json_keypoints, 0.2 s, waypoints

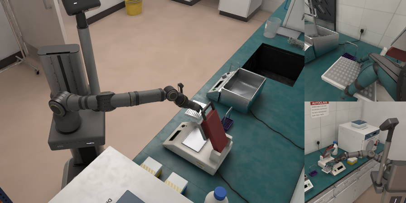R 111 698 962, -40 34 -85, 63 78 2, 59, tips 9 -9 103, 14 87 105, 5 38 52. Camera 1055 329 1955, -72 10 -69, 13 99 0
{"arm": {"points": [159.0, 656.9, 1064.1, 86.3, 667.1, 961.4, 135.5, 728.4, 962.7], "thumb": [9.2, -8.9, 103.3], "index": [14.1, 86.7, 104.7], "middle": [5.5, 37.8, 52.5]}}

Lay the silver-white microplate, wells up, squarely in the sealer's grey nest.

{"arm": {"points": [216.2, 638.1, 1064.1, 148.4, 655.1, 961.5, 189.4, 704.4, 962.6], "thumb": [10.3, 6.7, 106.3], "index": [13.9, 71.0, 107.7], "middle": [5.5, 37.9, 52.4]}}
